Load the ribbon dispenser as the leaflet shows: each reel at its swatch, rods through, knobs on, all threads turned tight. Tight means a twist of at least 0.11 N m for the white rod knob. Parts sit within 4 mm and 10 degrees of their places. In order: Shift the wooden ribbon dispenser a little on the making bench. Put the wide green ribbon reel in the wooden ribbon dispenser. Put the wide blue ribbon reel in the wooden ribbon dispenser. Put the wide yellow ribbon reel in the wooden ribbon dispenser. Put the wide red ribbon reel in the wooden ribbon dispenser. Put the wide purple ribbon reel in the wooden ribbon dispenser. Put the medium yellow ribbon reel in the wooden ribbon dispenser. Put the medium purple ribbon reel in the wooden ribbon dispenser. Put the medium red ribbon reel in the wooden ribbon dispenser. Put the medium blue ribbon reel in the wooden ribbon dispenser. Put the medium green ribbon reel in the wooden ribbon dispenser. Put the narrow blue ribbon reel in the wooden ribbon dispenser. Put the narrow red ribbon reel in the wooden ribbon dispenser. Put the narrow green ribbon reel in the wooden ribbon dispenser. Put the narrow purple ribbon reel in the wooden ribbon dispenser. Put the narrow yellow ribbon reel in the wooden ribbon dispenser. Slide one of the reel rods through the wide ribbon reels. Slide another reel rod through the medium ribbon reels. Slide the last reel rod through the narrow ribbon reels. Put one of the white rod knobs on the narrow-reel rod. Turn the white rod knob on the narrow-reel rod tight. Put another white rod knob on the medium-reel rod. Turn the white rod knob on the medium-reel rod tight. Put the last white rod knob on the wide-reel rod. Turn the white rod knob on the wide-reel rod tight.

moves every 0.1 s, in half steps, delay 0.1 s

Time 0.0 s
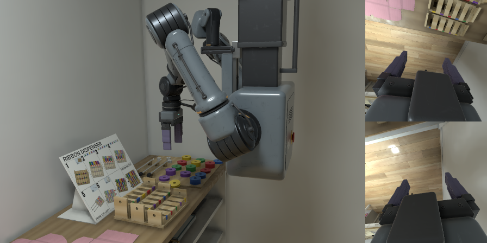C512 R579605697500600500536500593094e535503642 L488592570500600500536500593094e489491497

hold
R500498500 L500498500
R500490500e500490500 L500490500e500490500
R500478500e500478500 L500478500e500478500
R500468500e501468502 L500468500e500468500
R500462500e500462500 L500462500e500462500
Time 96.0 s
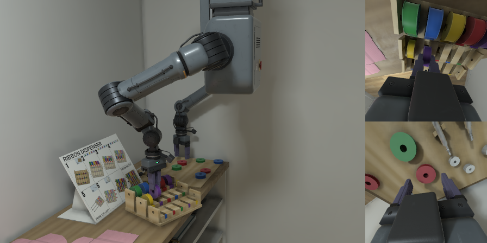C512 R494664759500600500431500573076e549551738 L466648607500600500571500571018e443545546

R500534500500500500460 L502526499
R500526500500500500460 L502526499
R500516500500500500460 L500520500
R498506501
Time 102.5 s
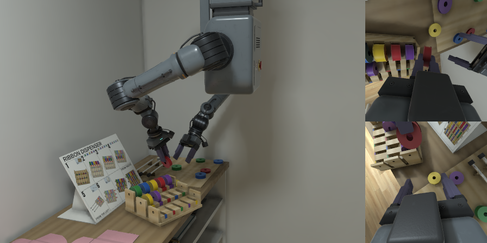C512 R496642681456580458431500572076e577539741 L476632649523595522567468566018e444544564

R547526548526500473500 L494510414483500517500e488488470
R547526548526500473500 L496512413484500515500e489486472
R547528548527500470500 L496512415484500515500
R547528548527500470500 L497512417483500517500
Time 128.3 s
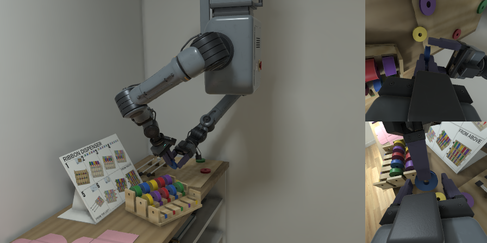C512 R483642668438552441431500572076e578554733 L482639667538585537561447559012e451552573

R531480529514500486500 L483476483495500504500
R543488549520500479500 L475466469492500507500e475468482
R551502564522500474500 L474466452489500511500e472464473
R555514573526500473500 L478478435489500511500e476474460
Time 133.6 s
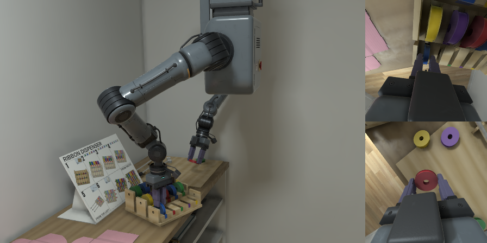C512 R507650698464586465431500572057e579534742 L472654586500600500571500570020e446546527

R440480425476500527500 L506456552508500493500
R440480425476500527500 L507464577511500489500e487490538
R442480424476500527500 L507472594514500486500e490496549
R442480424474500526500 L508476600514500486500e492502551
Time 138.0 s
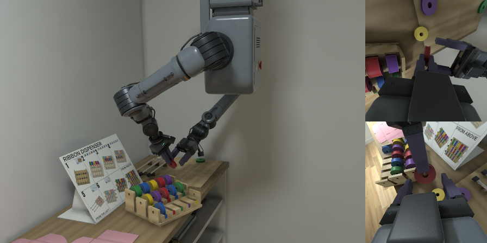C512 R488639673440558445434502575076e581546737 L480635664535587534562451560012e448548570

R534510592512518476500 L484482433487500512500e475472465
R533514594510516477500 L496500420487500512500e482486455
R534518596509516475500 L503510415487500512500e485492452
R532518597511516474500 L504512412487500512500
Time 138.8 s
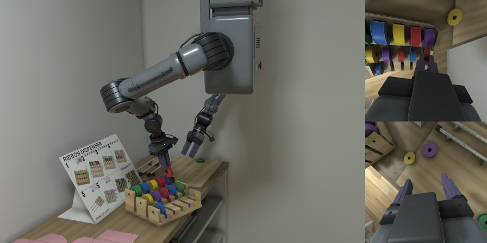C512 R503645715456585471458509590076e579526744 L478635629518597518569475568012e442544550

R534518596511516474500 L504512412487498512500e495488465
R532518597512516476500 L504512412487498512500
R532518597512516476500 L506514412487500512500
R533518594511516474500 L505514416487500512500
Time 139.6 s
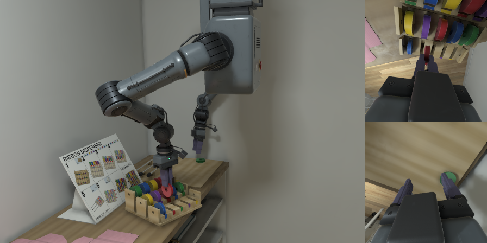C512 R517653758488599494485504599076e575532744 L480643595501600501571498571012e444545536

R524526572510512481500 L501544493
R516534545506508487500 L499532498
R508534520 L500516500
R500524506 L500506500500500500500
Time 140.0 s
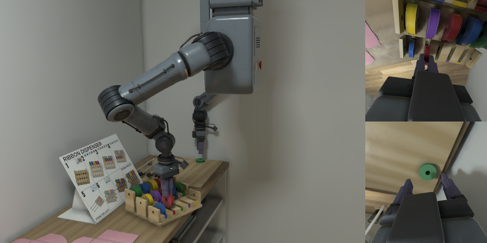C512 R522659771500600499494501600076e569542742 L480651593500600500571500571012e445548536

R500514500
R500506500 L500500500
R500502500
hold
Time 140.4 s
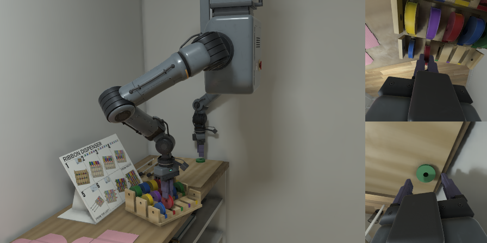C512 R522662772500600500493500600076e569543741 L480651593500600500571500571012e445548536

hold
hold
R500518500 L499504503
R499534498 L498510505
R499538496 L499520503
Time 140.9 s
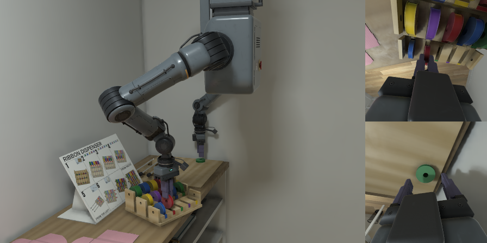C512 R522664772500600500493500600076e567546740 L480652594500600500571500571012e446548536

R499534498500500500460 L498526501
R500526500500500500460 L500524500
R500516500502500499460 L500518500
R500508500 L500510500
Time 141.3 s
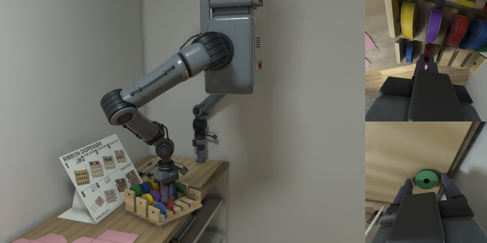C512 R521671771500600500493500600068e564551738 L480657594500600500571500571012e447550537

R501502502500500500460
R501500502500500500490
R501500502500500500490
R501500502500500500490
hold
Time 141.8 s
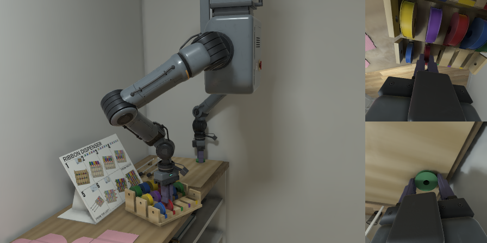C512 R521671771500600500493500600057e564551738 L480657594500600500571500571012e447550536

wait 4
R500476500 L498510501500500500510
R499450498497498503500 L498508501500500500508
R497430493494492513500
R490428476491488521500
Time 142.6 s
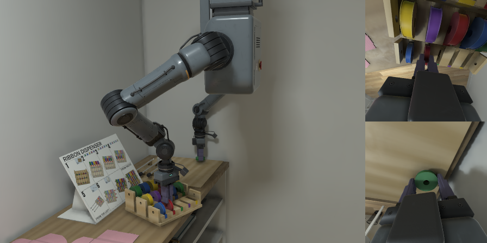C512 R521664771498600499492501600057e570543741 L480657594500600501571500570014e447551536

R480446445489484522500
R468472416488484524500 L500500500
R463486403488484524500
R463486403488484524500 L502496499
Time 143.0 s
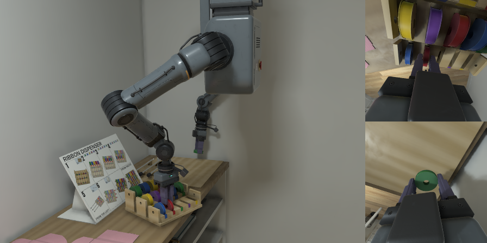C512 R516655757482598491480506598057e577531744 L479658594500600500571500571020e447551537

R461486403488484524500e506478504 L501478502
R463488403489484526500 L498460505500500500510
R463488403489484526500 L499454529504500494500
R466488404490484523500 L499456556509500490500e486480523
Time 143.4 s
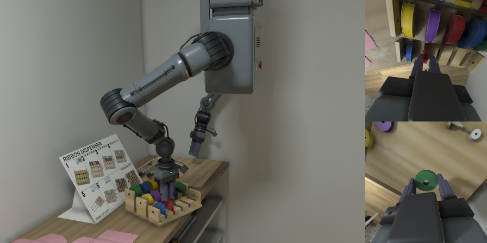C512 R508652736466592480467509594057e579528744 L479652595501600501571499570020e445548537

R464486405490484523500 L500462582512500487500e488486535
R464486405490486523500 L498468598515500483500e494494539
R464486405488486524500 L500474603517502483500e497498542
R465488402488484524500 L498474604517502484500e500500543
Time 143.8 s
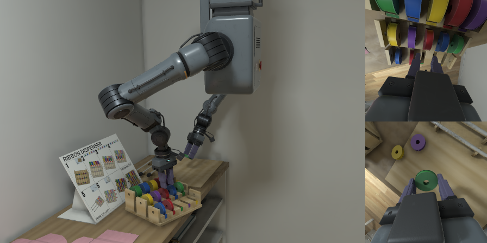C512 R500648714453583468455509589057e580533742 L479644614512599511570484570030e444546545

R464488405490484523500 L500474603517500483500e502502542
R464486405490484523500 L500474601517500483500e503502546
R464486405490484523500 L498474602517500484500
R464486405490484523500 L498474604517502484500
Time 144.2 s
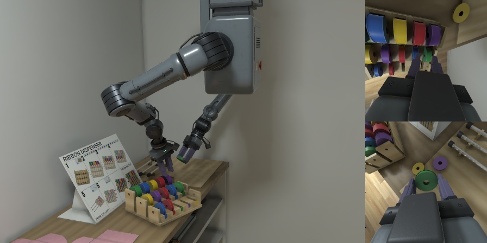C512 R492646693444570456443506582057e581542738 L479638637524594523567467566030e444546555

R463488403488484524500 L500476603517502483500
R466488408490486523500 L501476599515500483500
R473488427492488518500 L500480580512500487500e511498543
R482492449494492513500 L501484556510500492500e506496532
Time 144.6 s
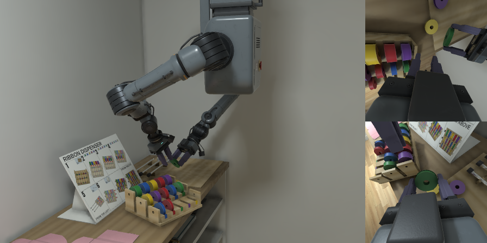C512 R485643673439556444433501574057e580554732 L479633658536587533563451561030e447548567

R490496474 L499492529507500495500
R498498490498498501500
hold
L501500502
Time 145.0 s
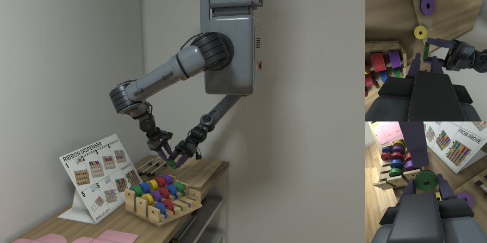C512 R483642667438552441431500572057e579556731 L479631664539585536561447559030e448547569

hold
hold
L507520506
L516536513
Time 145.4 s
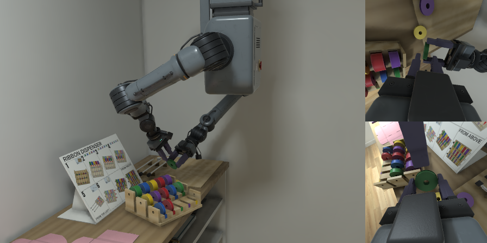C512 R483642668439552441431500572057e579556731 L479632664538585536561447559030e448548570

L519536514
L511526511
L504514505
hold
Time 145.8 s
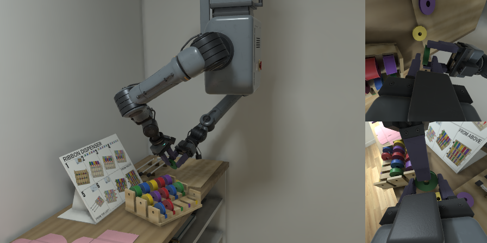C512 R483642668439553441431500572057e579556731 L482639667539585536561447559030e451552573

hold
L500500500500500500470
hold
hold
hold
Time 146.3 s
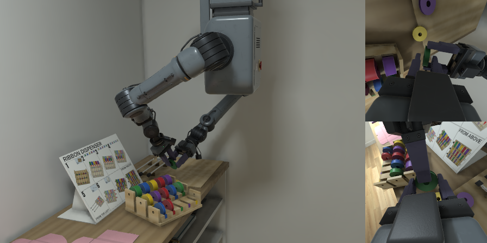C512 R483642668439552441431500572057e579556731 L482639667539585536561447559017e451552573

hold
hold
R500500500500500500519
hold
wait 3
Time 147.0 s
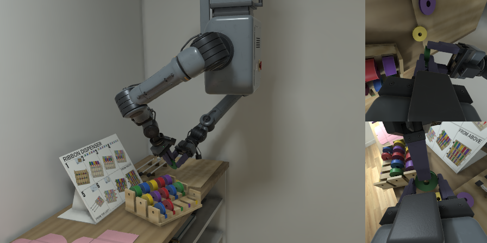C512 R483642668438552441431500572058e579556731 L482639667539585536561447559012e451552573

hold
R503500501 L498498501
R507494508507500495500 L491488495497500503500
R515488516513500488500 L485476484494500507500
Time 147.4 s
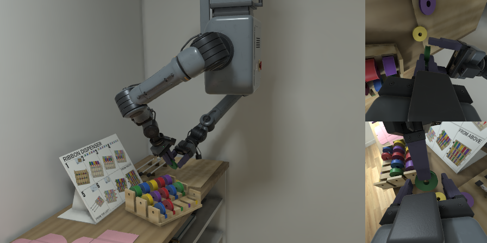C512 R483642668439553441431500572076e579554732 L482639667538585536561447559012e451551573

R517484526518500480500 L477466470491500510500
R517488532524500473500 L476466456489498511500e474466478
R502502538526500473500 L488478442487498512500
R486516540526500473500 L502498428487500512500
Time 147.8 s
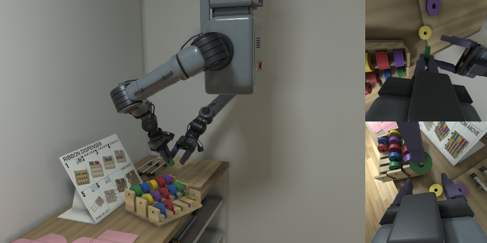C512 R487639674449571451431500572076e577547737 L477632659531590530565457563012e446545568

R477526539527500472500 L512510422487500512500
R471528542527500472500 L513512419488500513500
R472528543527500472500 L517512418488500513500e491494467
R472530543527500470500 L516514421487500512500
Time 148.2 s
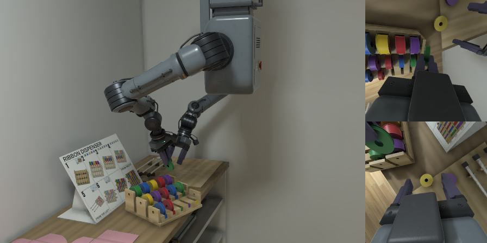C512 R482645683465588467431500573076e566554736 L480633642522595522568469566012e444544559

R471530542527500470500 L514514421486500512500
R471530542527500472500 L515512419486498512500
R471530542527500472500 L517512418487498512500
R472530539526500473500 L515514419487500512500
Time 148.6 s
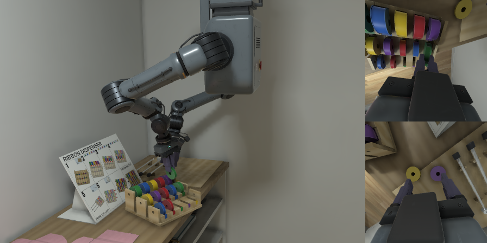C512 R476651693485598486431500573076e549562730 L483636624513598513570482569012e443545552

R478534530521500477500 L514514421488500513500e498498484
R487538520515498483500 L515514423488500513500
R495536509 L513520435489500511500
R497528503 L512530448490500508500
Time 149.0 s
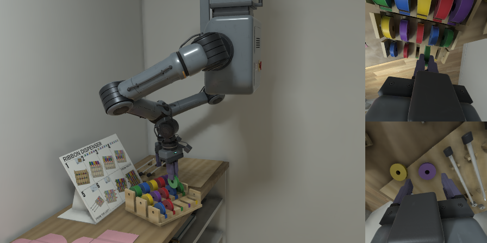C512 R471659698500600499431500572076e537566724 L486639607503600504571495570012e443545548

R501516502502502499500 L507540469
R500506500 L503546486496500501500
R500502500500500500500 L500540496498500501500
L501528502
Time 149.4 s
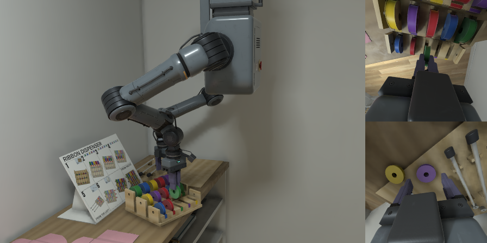C512 R471662699500600500431500572076e536567723 L488648601501600500571500571012e446550547

L500516500
hold
L500500500
hold
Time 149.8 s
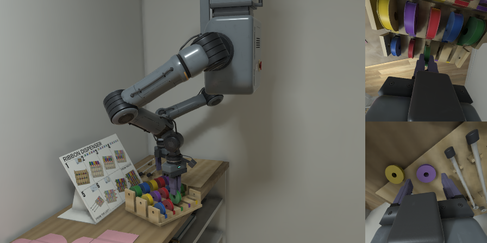C512 R471662699500600500431500572076e536567723 L488651601500600500571500571012e446551547

hold
hold
R500516500 L500506500
R497534499 L500512500
R499540498 L502520499
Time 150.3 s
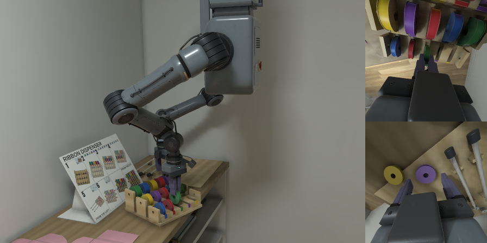C512 R471665699500600500431500572076e536568722 L488653601500600500571500571012e447552547

R499534498500500500460 L500526500e506508504
R500524500500500500460 L500526500e506506504
R500516500501500502460 L500520500
R500508500501500502460 L500512500
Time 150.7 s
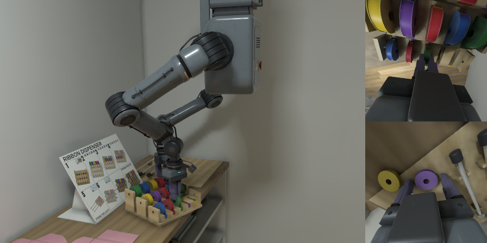C512 R471671699500600500431500572059e535569720 L488658601500600500571500571012e448554547

R500502500500500500460 L500504500
R500502500500500500490
R500502500500500500490
R500502500500500500490
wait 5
R500480500498500501500 L500500500500500500510
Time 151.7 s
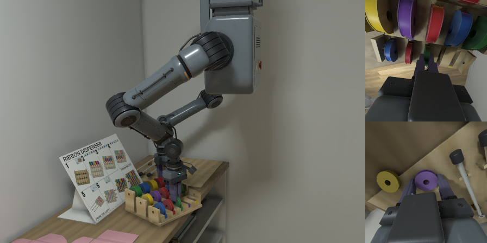C512 R471671699500600500431500572057e535569720 L488658601500600500571500571012e448554547

R500460500495500504500 L500500500500500500508
R498448501487500512500
R501448497480500519500
R505452491477500524500
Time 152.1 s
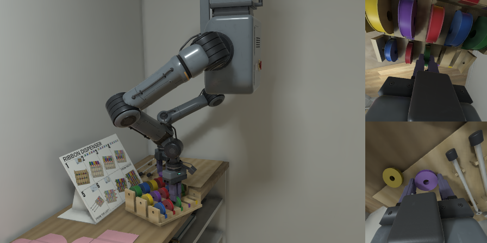C512 R471663698494600494431500572057e543565726 L488658601500600500571500571022e448554547

R509458479476500527500 L500500500
R513466467474500527500
R515472457474500527500 L500496500
R518478454474500526500 L500482500
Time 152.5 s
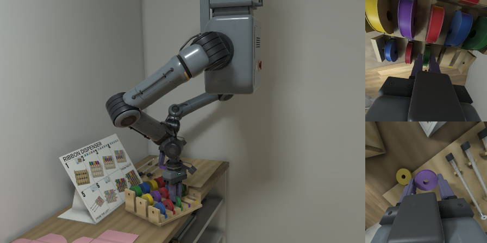C512 R473654693475594476431500572057e558560732 L488658601500600500571500571020e448554547

R517478452474500526500 L499466503500500500510
R517478452474500527500 L496454523505500496500
R517478452476500527500 L495452547508500493500
R517478452476500527500 L490460571512500487500e488478518
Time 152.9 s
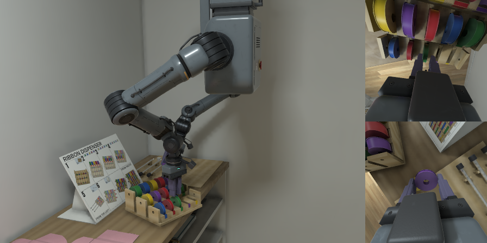C512 R477649683458581459431500572057e570556733 L487650605502600502571497571030e446550547

R518478454474500527500 L488468589515500483500e490482523
R519478451474500526500 L486472594517502483500e494490524
R518480454475500525500 L488472595517502483500e499494524
R514484464482500520500 L486472594517500483500e500496526
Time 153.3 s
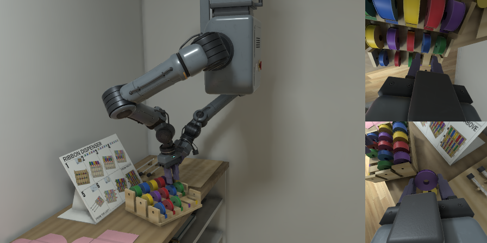C512 R481644672444562446431500572057e578556732 L485643624514598513570480569030e445548553

R511490474486500514500 L487474596517500483500e501496530
R506494487 L486474594517502484500e504500533
L487472596519502484500e506500536
R500500500500500500500 L488472595517500483500e507500540
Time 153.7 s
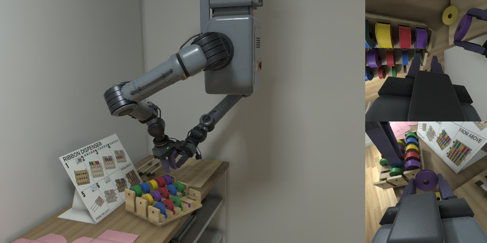C512 R483642668439552441431500572057e580557730 L482637644527593525567463565030e445547561

L487474591517500483500e510500541
L490480571514500488500
L493486548510500492500
L497492525
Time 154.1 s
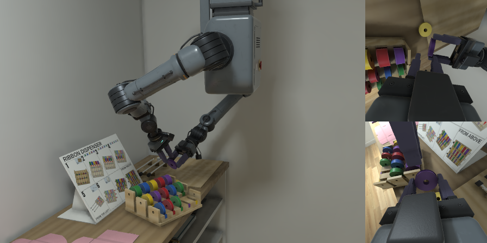C512 R483642668439552441431500572057e580557730 L479632662537586535562449559030e447547568

hold
hold
hold
L509520507
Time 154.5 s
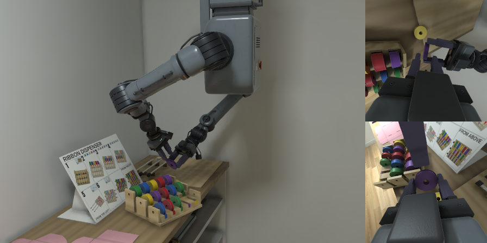C512 R483642668439553441431500572057e580557730 L479631664538585536562448559030e448547569

L517536515
L519536514
L511526511
L504514505
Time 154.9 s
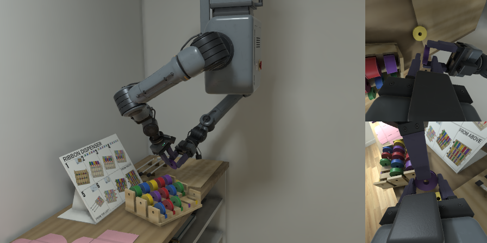C512 R483642668439553441431500572057e580557730 L482638667538585536562448559030e451551573

hold
hold
L500500500500500500470
hold
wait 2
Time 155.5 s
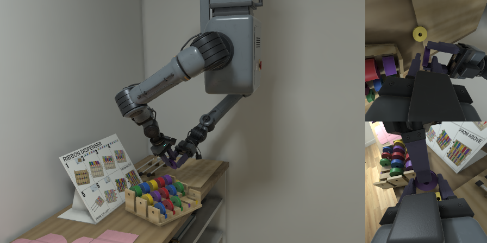C512 R483642668439553441431500572057e580557730 L482639667538585536562448559030e451551573

hold
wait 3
R500500500500500500519
hold
hold
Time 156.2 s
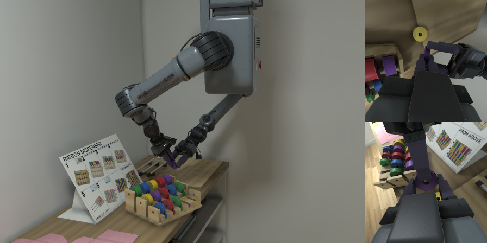C512 R483642668439553441431500572057e580557730 L482639667538585536562448559012e451551573

hold
hold
hold
R501498502504500499500 L494494496
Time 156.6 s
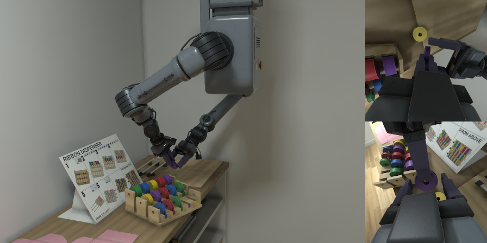C512 R483642668439553441431500572076e580557730 L482639667538585536562448559012e451551573

R504496505509500494500 L487482488497500503500
R510492509516498487500 L480470476492500507500
R514488514524496480500 L478464461487500512500e474464484
R516486517528496478500 L487472447486500514500e475468480
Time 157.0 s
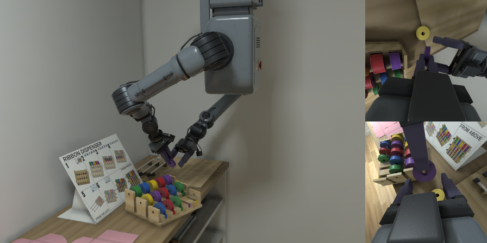C512 R485640669445565447430498571076e579552734 L479633662533589532564454562012e448546570

R513490516528496478500 L506492433486498514500e483484473
R513498512529498476500 L523508424486498514500
R506504510529498476500 L526512421484500515500
R501512508529496476500 L528514420484500513500
